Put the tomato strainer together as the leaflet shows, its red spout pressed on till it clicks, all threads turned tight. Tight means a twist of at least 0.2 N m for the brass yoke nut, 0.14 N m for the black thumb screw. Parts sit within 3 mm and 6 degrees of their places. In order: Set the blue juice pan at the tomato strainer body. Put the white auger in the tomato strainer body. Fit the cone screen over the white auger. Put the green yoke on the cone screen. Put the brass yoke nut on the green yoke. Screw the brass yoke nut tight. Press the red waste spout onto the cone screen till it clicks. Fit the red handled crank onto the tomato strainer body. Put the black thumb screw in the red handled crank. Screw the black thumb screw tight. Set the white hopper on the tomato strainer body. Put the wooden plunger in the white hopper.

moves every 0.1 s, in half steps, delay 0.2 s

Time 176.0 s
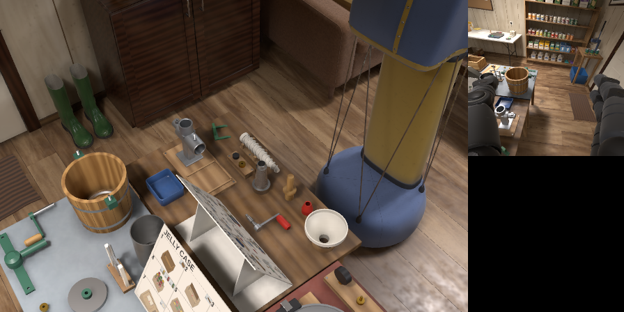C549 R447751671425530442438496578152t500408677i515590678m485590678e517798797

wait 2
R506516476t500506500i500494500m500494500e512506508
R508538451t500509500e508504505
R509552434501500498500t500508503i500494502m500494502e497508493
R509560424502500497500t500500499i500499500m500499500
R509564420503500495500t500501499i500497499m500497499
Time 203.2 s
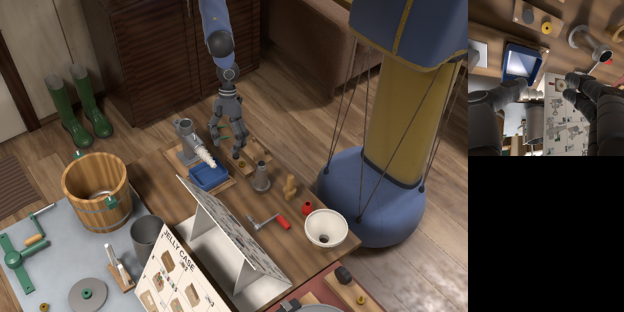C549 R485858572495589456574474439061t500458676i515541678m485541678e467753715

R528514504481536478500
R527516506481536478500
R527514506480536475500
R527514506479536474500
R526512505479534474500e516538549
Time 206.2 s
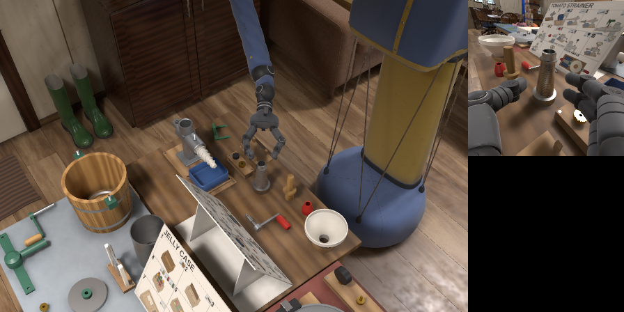C549 R516878578493522403400500507061t500457676i515541678m485541678e494809755

hold
R499504476
R497510450
R497512436502500501500
R496512437
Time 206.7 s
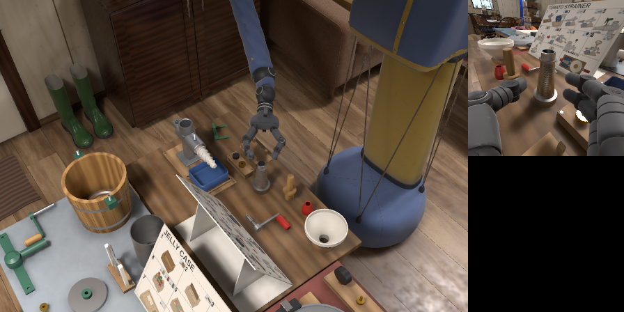C549 R515879574493521403400500507061t500457676i515541678m485541678e494813751

R497508450
R500504467e495506471
R501500484
hold
hold
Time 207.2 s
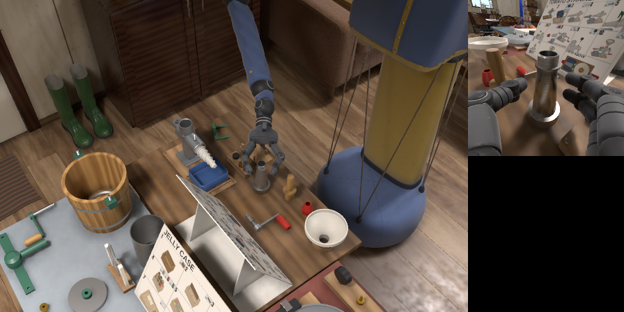C549 R514882561493522403400499507061t500457676i515541678m485541678e494817741

hold
Rt500504500i500496500m500496500
Ri500495500m500495500
Rt500505500i500495500
Rt500504500i500495500m500495500
Rt500504500i500495500m500495500
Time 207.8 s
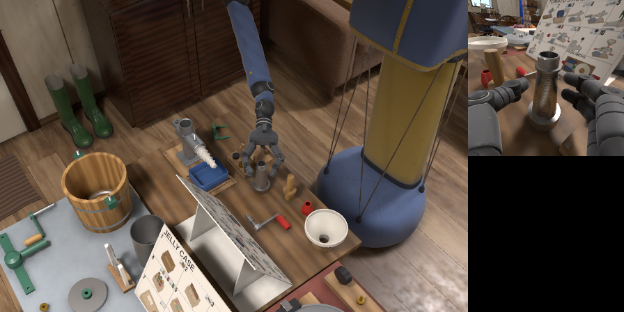C549 R514882561493522403400499507053t500461676i515537678m485537678e494817741

Rt500504500i500495500m500495500
Rt500504500i500495500m500495500
Rt500504500i500495500m500495500
Rt500504500i500495500m500495500
Rt500504500i500495500m500501500
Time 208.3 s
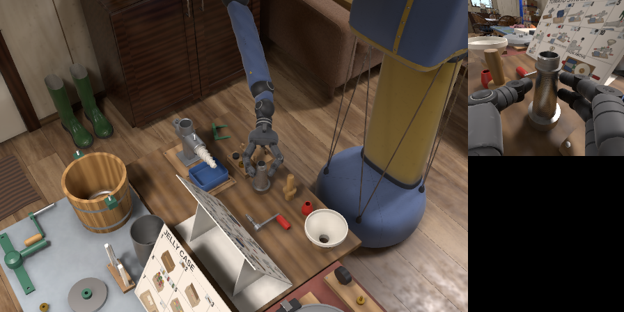C549 R514882561493522403400499507040t500467676i515530678m485530678e494817741

Rt500504500i500495500m500502500
Rt500499500i500495500
Rt500504499i500496499m500495499
Rt500516495i500488496m500486497
Rt500528489i500480492m500478493
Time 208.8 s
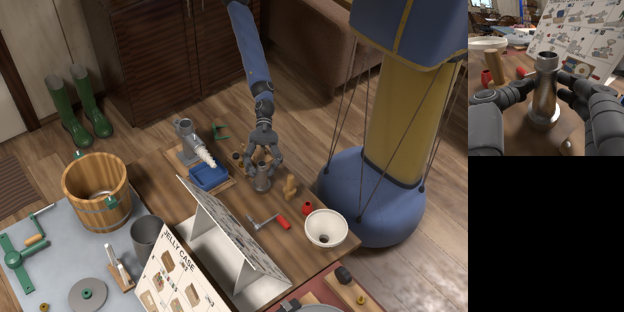C549 R514882561493522403400499508035t500470676i515525679m485530678e494817741

Rt500530487i500477491m500478492
R503494499t500530487i500476491m500477492
R501474498502500501500t500529488
R498454496506498502500
R492458487518496505500
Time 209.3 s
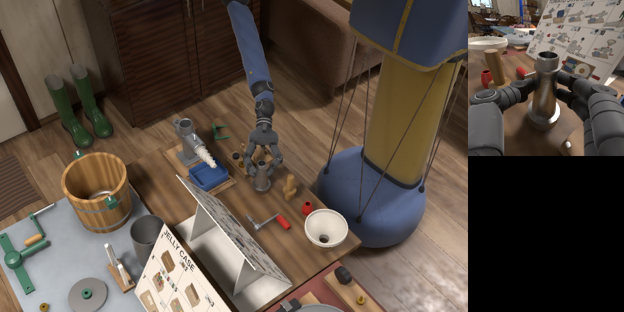C549 R514880561493522403400499507031t500473676i515524678m485527677e493816741

R488474478528496509500
R483482475533496512500e456444462
R486484477537494512500e454438453
R485484478538492511500
R487484480538490511500
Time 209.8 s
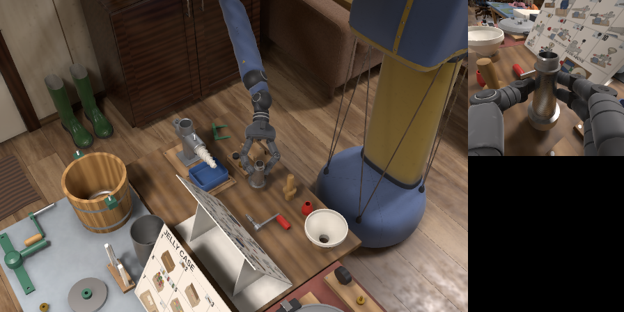C549 R510874556493545411401490503031t500473676i515524678m485527677e484804734

R487484480538490511500
R487484480538490508500
R485486478538490508500e466440406
R483488479539490509500
R484488477539488506500
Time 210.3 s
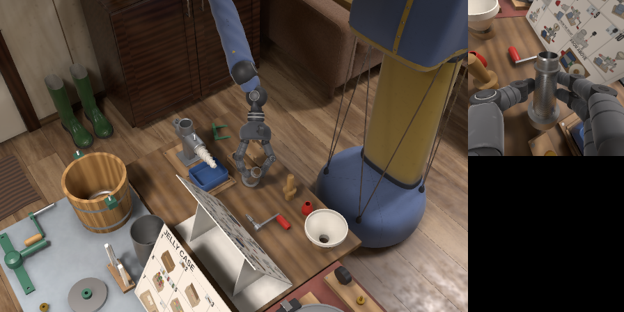C549 R506872551495570429402482489031t500473676i515524678m485527678e475790715

R484488477539488506500
R484488477539488506500
R485488476540486505500
R486490474540486505500e504444373
R488490475538486504500e512446372
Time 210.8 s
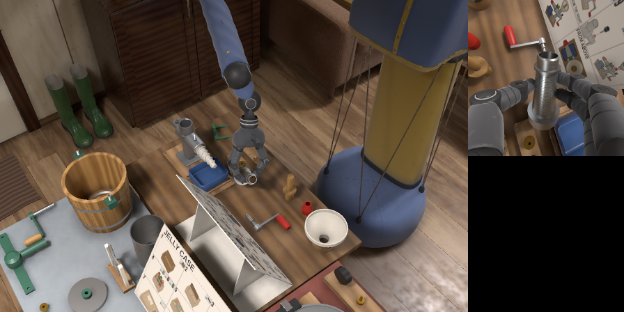C549 R501870545497589456406482471031t500473676i515524678m485527678e472776686

R490490475539486502500e520450370
R490488475539486502500
R490490475538486501500e535452373
R490490475536486500500e543430365
R486490477537486498500e554416359
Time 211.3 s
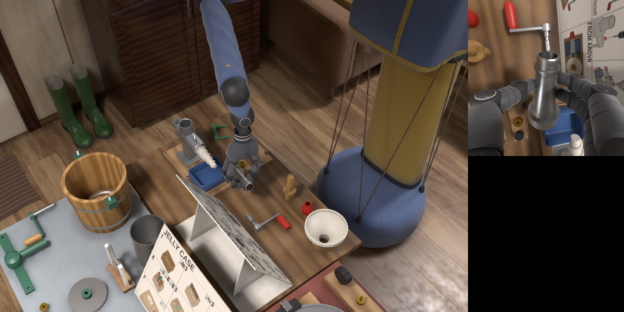C549 R496869540499599487411493454031t500473676i515524678m485527678e477762654

R484488477537486498500e568422356
R478490483535486497500e579438365
R473490487533486497500e586458372
R475490491525488498500e578480396
R482494495517492499500e561496425
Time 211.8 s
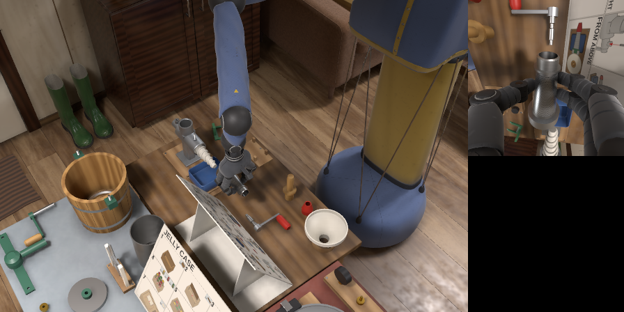C549 R490867536501598519418512444031t500473676i515524678m485527678e494743621

R489496498509496501500
hold
hold
hold
R504498501503500502500
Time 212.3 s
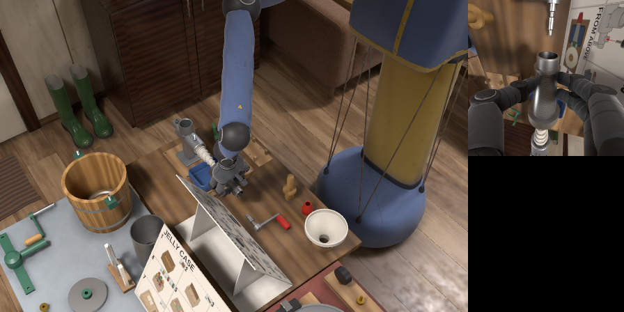C549 R487866535501596527421517442031t500473676i515524678m485527678e501742612

R502496504505500503500e521500475
R496496514504500505500e513484484
R489496524504500505500e505476492
R481498536e498476503
R477498540e484488518
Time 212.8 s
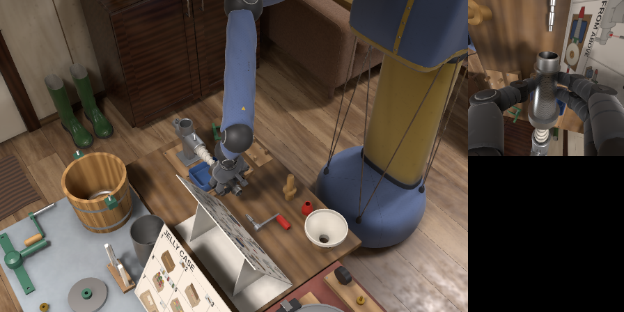C549 R485866538498595530420517442031t500473676i515524678m485527678e503738610

R471492541500500500500e479490525
R474498543
R474496543
R475496541
R474496540
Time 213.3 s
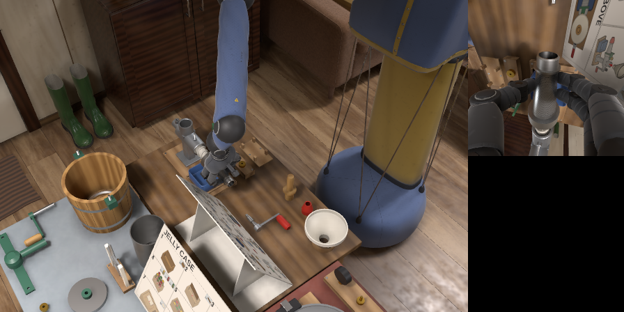C549 R478866549498595530420517442031t500473676i515524678m485527678e496733619

R476496537
R482498531
R490498520
R493496514
R495496511
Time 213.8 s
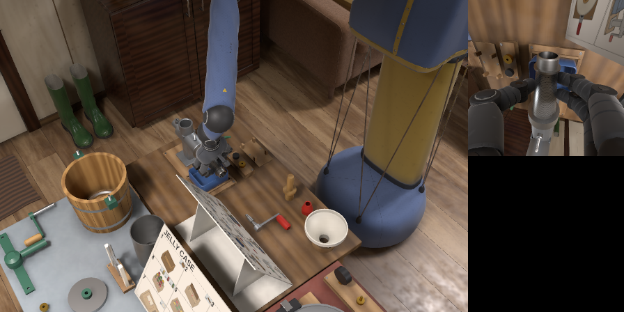C549 R471867557498595530420517442031t500473676i515524678m485527678e490733627

hold
R503496502
hold
hold
R498496506
R494496513e500498500
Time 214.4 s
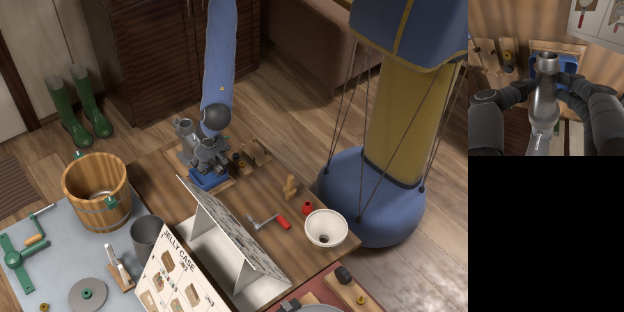C549 R470866559498595530420517442031t500473676i515524678m485527678e489732628

R492496516e497500505
R494496513e497504505
R497496508
hold
hold
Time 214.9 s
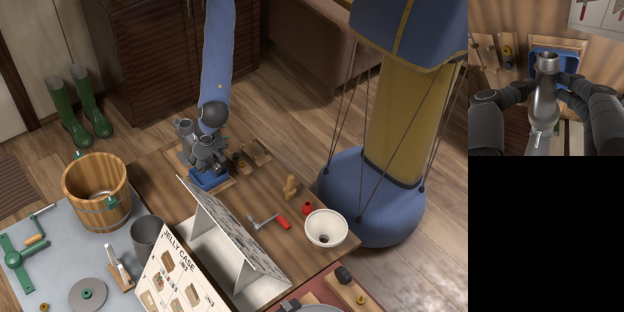C549 R468866562498595530420517442031t500473676i515524678m485527678e488731630

R502498504t500522492i500481493m500482494
Rt500507498i500493498m500494498
Rt500499500i500501500m500501500
Rt500498500i500502500m500502500
Rt500497500i500503500m500503500
Rt500496500i500503500m500503500
Rt500489500i500512500m500510500
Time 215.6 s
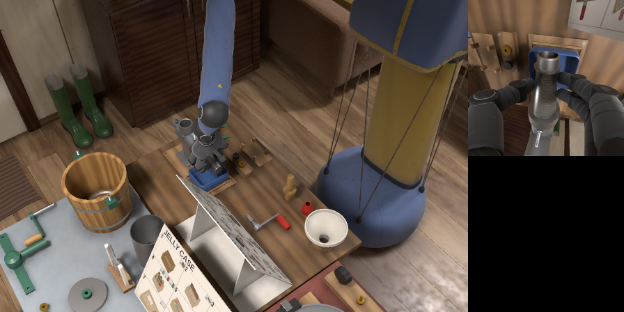C549 R468866562498595530420517442036t500470676i515527678m485530678e488731630

Rt500492501m500507500
Ri500508500
hold
R503492499
R503472492
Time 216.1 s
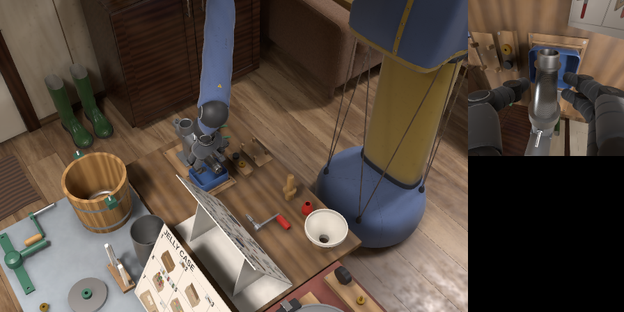C549 R468867562498595531420517442055t500461677i515538678m485538678e488731630

R503452485
R504448483
R505456489
R504472493500500500500
hold
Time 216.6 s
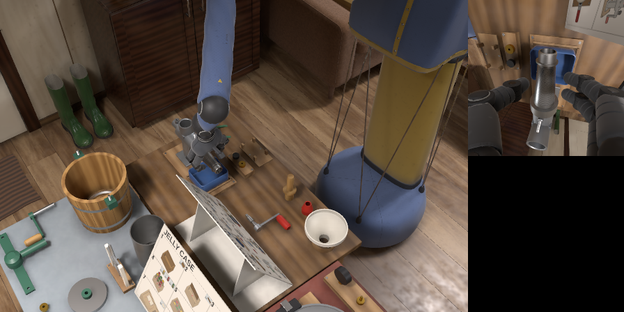C549 R468858559498595530420517442056t500461677i515539678m485538678e489726629

hold
hold
hold
R503492507498490496500t500509500i500491500m500492500
R504488512495478492500t500503499i500497499m500498500
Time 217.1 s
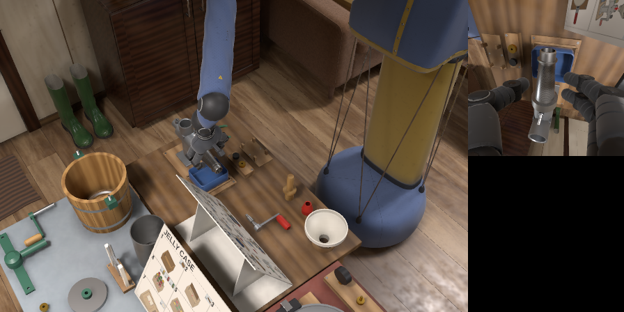C549 R468856559498595530420517442056t500461677i515539678m485538678e489725629

R504484519494470491500t500513497i500490498m500490498e487476527
R507484522494466491500t500505500i500495500m500495500
R506484523495464490500
R509488523493464488500t500500501i500497501m500497501
R508488524492464490500t500509497i500493498m500493498
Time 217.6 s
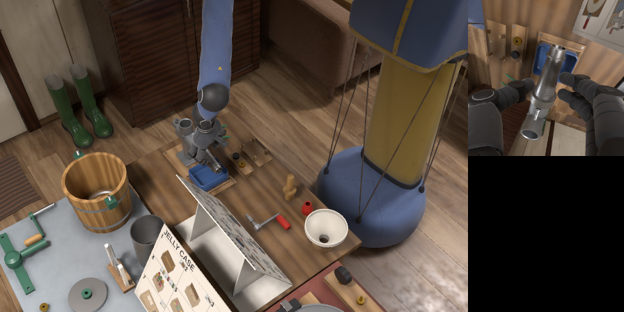C549 R469853563498597526438519424036t500471676i515529678m485530677e485718638

R507490526494464491500t500501500i500499500m500498500
R510494528494464491500t500498501
R511496527494464491500i500502501e487486535
R507496529494464491500e488486533
R507498529494464491500e485492541
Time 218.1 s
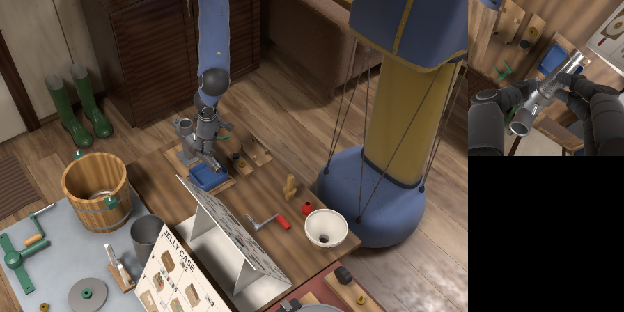C549 R471852570499598519469518407032t500472676i515527678m485526678e480713650

R508504532493464493500e477518550
R508504532493464493500e476524551
R504506534493464493500
R505506532492462495500
R507508533493462496500e480524552
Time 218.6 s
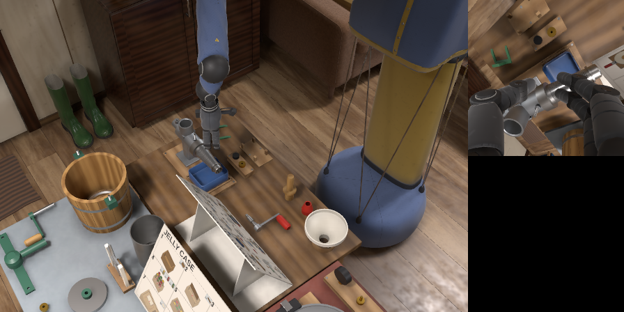C549 R472853578500599513505513401033t500471677i515527678m485527678e475713663

R506510535493464496500e479532558
R504512538493464496500
R502510537493464496500
R503510535493462496500
R502514537492462497500e488522552
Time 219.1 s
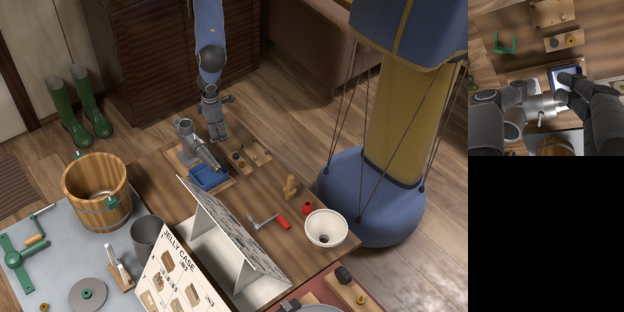C549 R472856587501600507540506408033t500471677i515527678m485527678e471716678

R501514539492464497500e486534562
R500514540494464498500e487530563
R499514542493462500500e492518557
R500516540493462500500
R500516540491464499500e493530565
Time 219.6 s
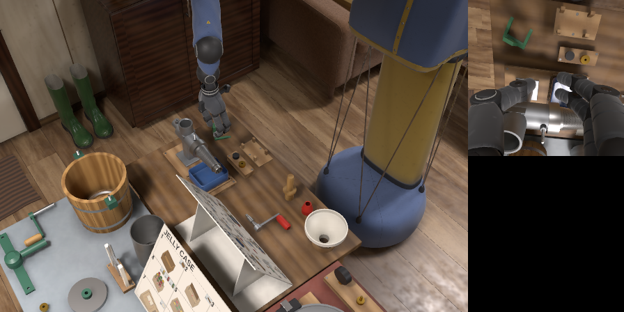C549 R471861598502600501569499428033t500471677i515527678m485527678e468721693

R499516542493464500500e494536568
R498516547493462500500
R499514542492462502500
R499516542492464502500
R499516542492464502500e502538570
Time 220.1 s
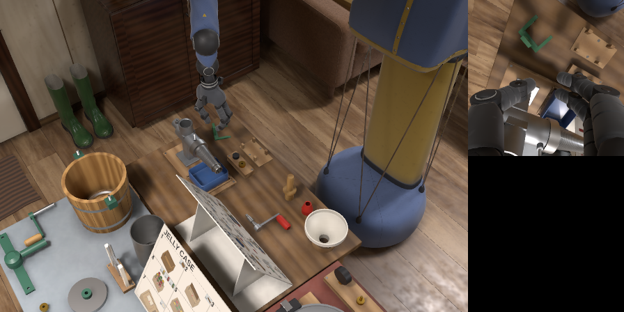C549 R470866609502600494590495457033t500471677i515527678m485527678e467726710

R499516542492462502500e503542572
R499516542492464502500e506528561
R498514539492464505500e507532562
R500516540492464505500e509536566
R500514540492464505500
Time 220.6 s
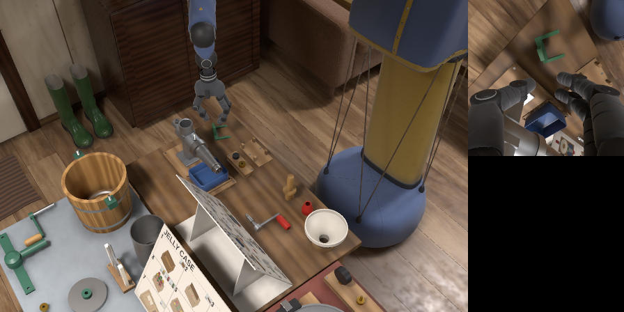C549 R469871620504599488599495491033t500471677i515527678m485527678e468733728

R500512536492466505500
R500508526493474503500
R502506518496482502500
R502502508
R501498503499498502500
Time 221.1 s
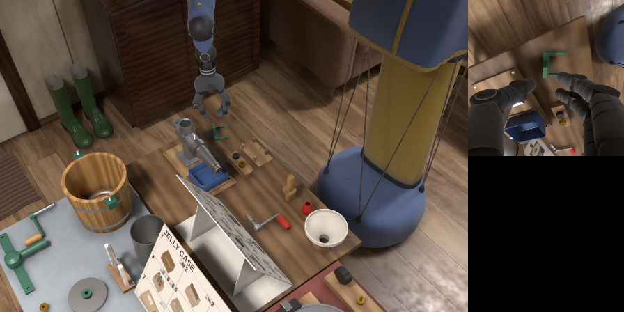C549 R468875630504598483598499521033t500471677i515527678m485527678e470737739

hold
R503496499
R504502498
R504522493
R502544489
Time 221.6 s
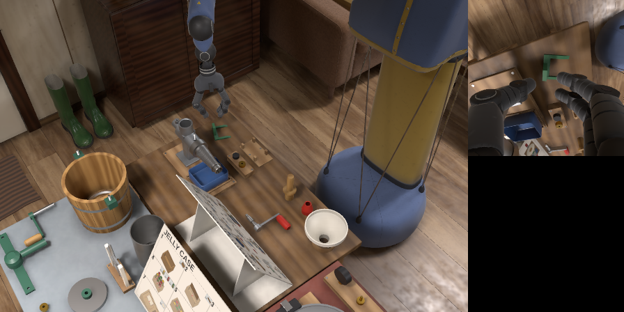C549 R468875630504598482597500523033t500471677i515527678m485527678e470737740

R502558487e491528466
R502560487
R502546489
R505530496
R506512499
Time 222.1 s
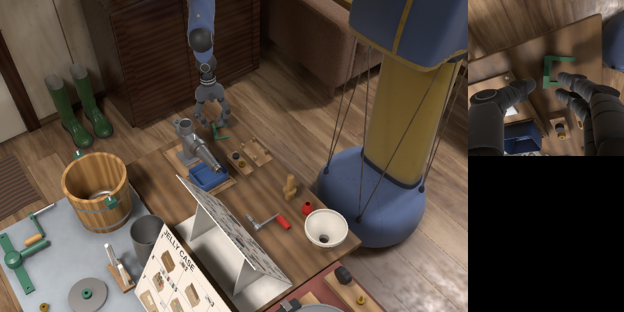C549 R468889627504598483597500523033t500471677i515527678m485527678e468744732

hold
hold
hold
Rt500504500i500496500m500497500
Rt500505500i500495500m500496500
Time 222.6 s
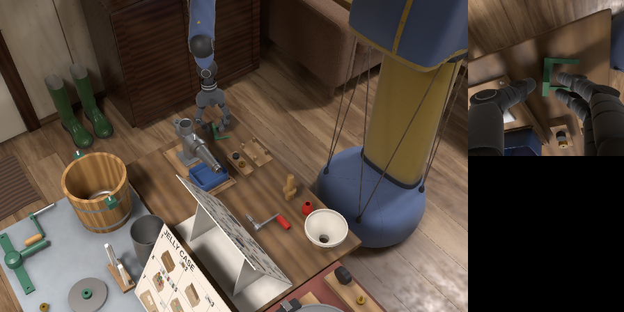C549 R468892627504598482597500523033t500471677i515527678m485527678e468745732

Rt500505500m500496500
Rt500505500i500495500m500496500
Rt500505500i500495500m500496500
Rt500505500i500495500m500496500
Rt500505500i500495500m500496500
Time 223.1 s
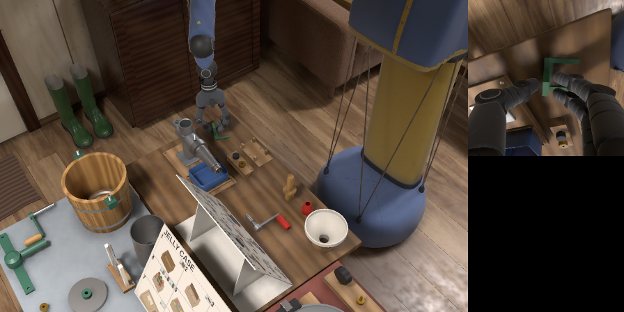C549 R468892627504598482597500523019t500479677i515520678m485521678e468745732

Rt500505500i500495500m500496500
Rt500505500i500495500m500496500
Rt500505500i500495500m500496500
Rt500499500i500500499m500496500
Ri500500499m500496500
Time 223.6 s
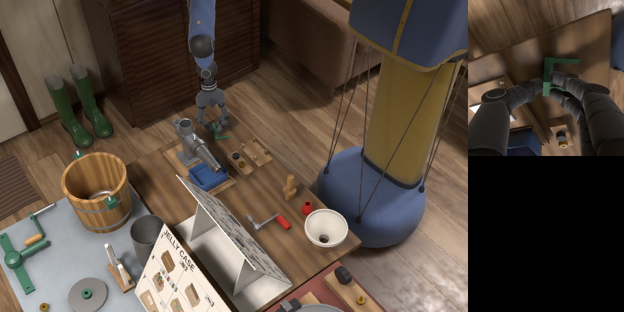C549 R468892627504598482597500523007t500485677i515514679m485516678e468745732

Rt500507497i500495498m500497499
Rt500514494i500490497m500494497
R503496499t500518493i500487496m500491496
R503480499500506500500m500490495
R503466502500512500500
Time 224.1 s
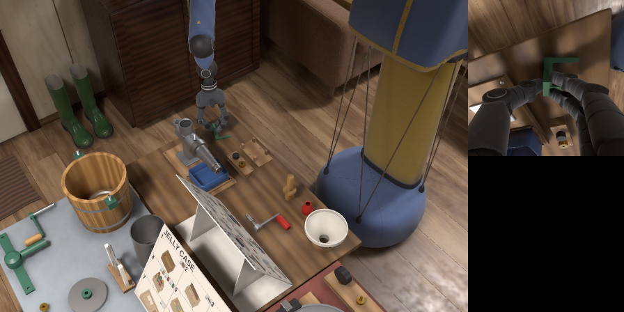C549 R468892627504598482597500523004t500487676i515513678m485514678e468745732

R507472504502524501500i500488495m500489495
R509486504502534501500
R509496504500536500500e502508504
R508498505500538500500e501502506
R508498505500538500500
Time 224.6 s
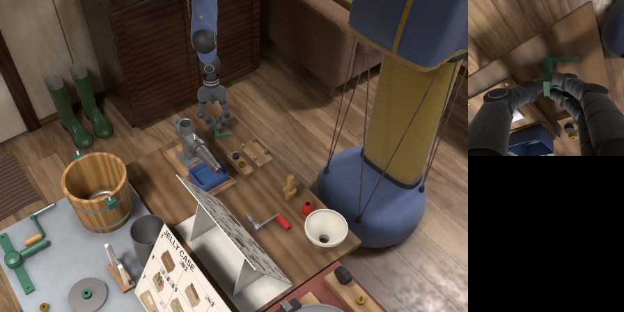C549 R469888628500598482600500500004t500487676i515513678m485515677e469744735

R510498507500536500500
R508496505500536500500
R508496505500538500500
R509496504500538500500
R509496504500538500500
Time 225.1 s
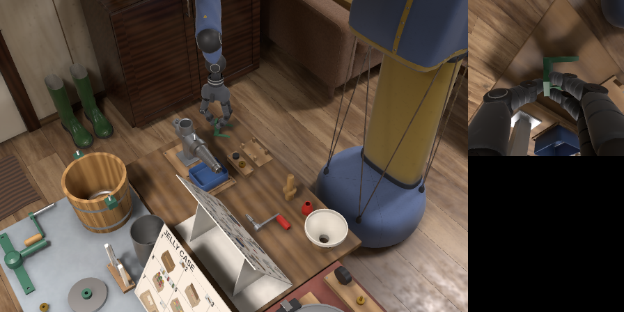C549 R471888629494598483593500464004t500487676i515513678m485515677e469746737

R508496505502536501500e499506494
R510498507502536501500e498504492
R509498504500538500500e499506490
R509498504500538500500e498506492
R508496505500538500500
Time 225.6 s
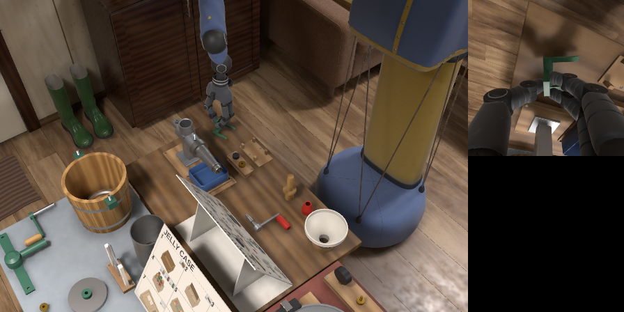C549 R473888631488598486575500434004t500487676i515513678m485515677e469747735

R508496505500538500500
R508496505502538501500
R509496504502536501500
R509496504500536500500
R509498504500538500500e497504491
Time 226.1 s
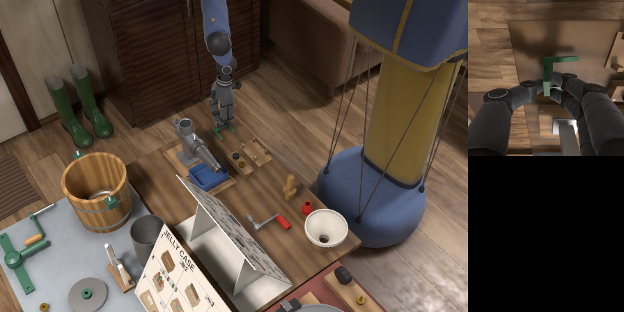C549 R474888632484598491547500412004t500487676i515513678m485515677e469749733

R508498505500538500500e497502486
R508496505502536501500e497504483
R510496507502536501500e497506486
R509496504500538500500e498506489
R509498504500538500500e499510487
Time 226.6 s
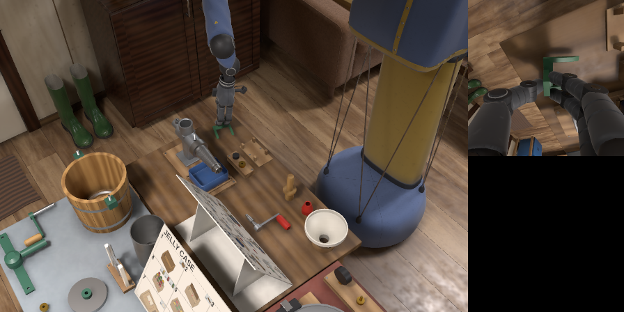C549 R476888634482598497513499401004t500487676i515513678m485515677e468750729

R509500504502536501500e496508488
R506504502500528500500e500510486
R503512502500518500500t500514494i500487494m500489496
R503518502500508500500
R504516501
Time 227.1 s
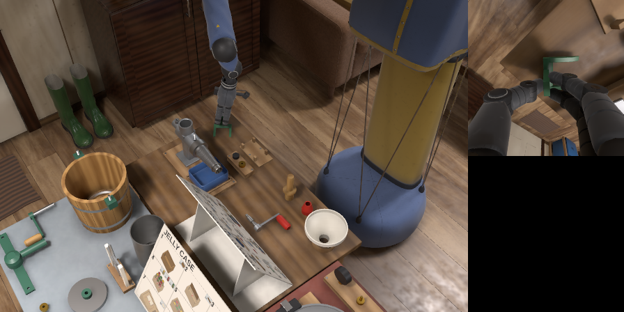C549 R477890635482598502485499401004t500487676i515513678m485515677e468753725

R503508499
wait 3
Rt500507497i500494498m500494498
Rt500501500i500499500m500499500
Rt500499500i500501500m500501500
Rt500498500i500503500m500503500
Rt500496500i500504500m500504500
Rt500491500i500508500m500508500
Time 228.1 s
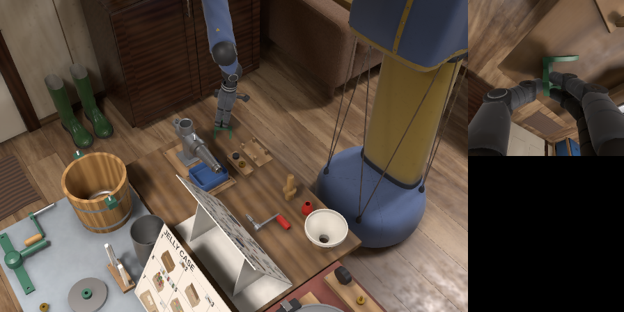C549 R477892635482598502484499401007t500485677i515514678m485516678e468754725

R503498499t500489500i500509500m500507500
Rt500493500
hold
hold
hold
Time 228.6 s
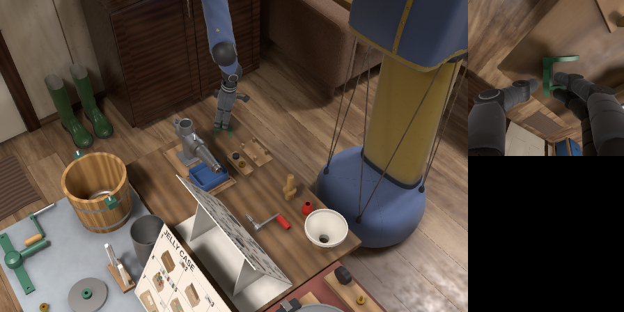C549 R477892635482598502484499401027t500474677i515524678m485524678e468754725

hold
R507472500t500492500i500508500m500508500
R510448499t500489500i500511500m500511500
R511444502494492501500i500510500e503470535
R510456507487482501500
R505474510482476502500
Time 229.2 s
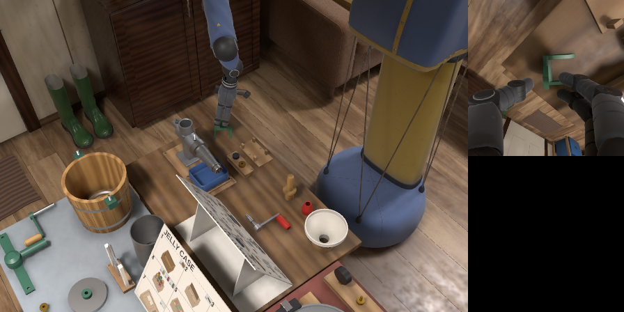C549 R478885635482598500486497401046t500465677i515533678m485534678e468750728

R503494514481472504500
R502502511480468506500
R503502509477468506500
R502500511476468508500
R504502512477468509500
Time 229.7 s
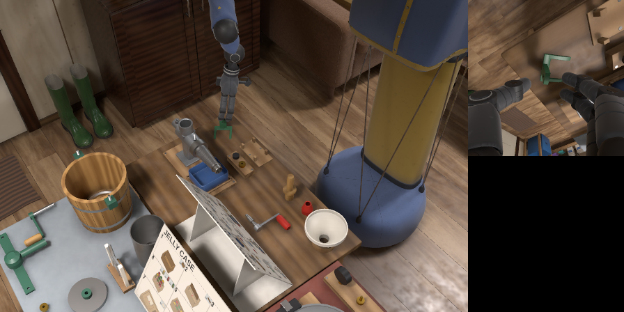C549 R479882637481596478513480403050t500463677i515536678m485535678e474751752

R504502512476470511500
R504502512475470512500
R501500513474472514500
R501502513475472517500
R504502512476472518500
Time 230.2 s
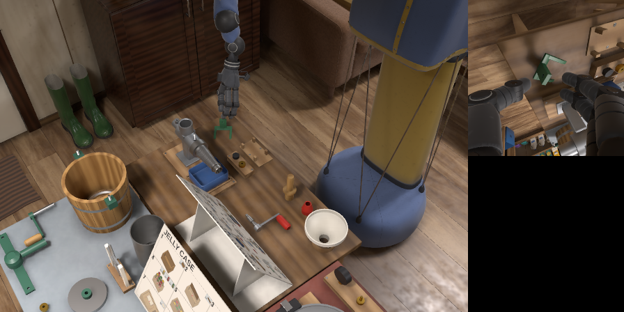C549 R479883640481587454542465416050t500463677i515536678m485535678e485753775

R502502511476472518500
R501502513475474520500
R501502513474476521500
R501502513475476524500
R501504513476478525500
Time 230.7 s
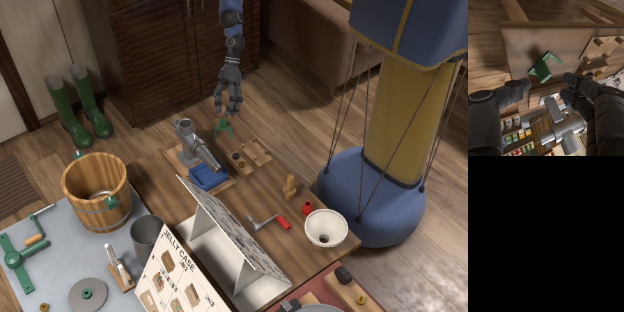C549 R479883642482572433567459438050t500463677i515536678m485535678e494755788

R503504514476480525500e507510507
R502504511476480525500
R503504509475480527500
R504506512477482528500
R502504511476484530500
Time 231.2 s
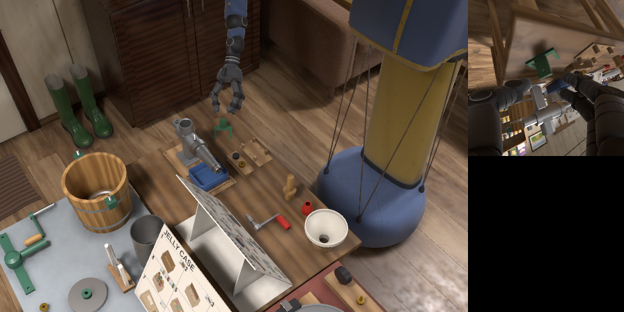C549 R479884645482552417586466461050t500463677i515536678m485535678e496758791

R502504511476486530500
R503506509476488530500
R503504509478488531500
R502504508478490531500
R503504507477492528500e498556477
